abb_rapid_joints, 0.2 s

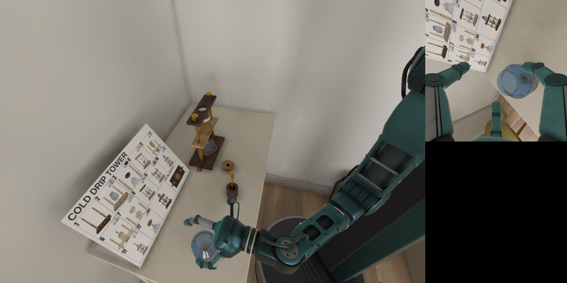R joints -14 -7 98 -89 -54 -86, 501 -75 864, 62 -44 -65, -44 48 -76, 108, tips 0 -63 153, 54 31 153, -54 31 153. Torso joints 698. Base. Camera 495 161 1474, -16 -70 -70, -96 28 -7
MoveAbsJ [-13.9,-7.3,98.4,-88.5,-54.4,-85.6], vmax, fine, tool0;
g_MoveTo 108.4;
Set_thumb [0.0,-62.6,152.6];
Set_index [53.9,31.1,152.7];
Set_middle [-54.2,31.3,152.7];
Set_torso [698.0];
Set_base [0.0,0.0,0.0];

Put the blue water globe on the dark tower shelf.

MoveAbsJ [-14.0,-6.5,90.8,-93.8,-54.6,-77.0], vmax, fine, tool0;
g_MoveTo 104.0;
Set_thumb [0.0,-59.0,152.6];
Set_index [51.1,29.5,152.7];
Set_middle [-51.3,29.7,152.7];
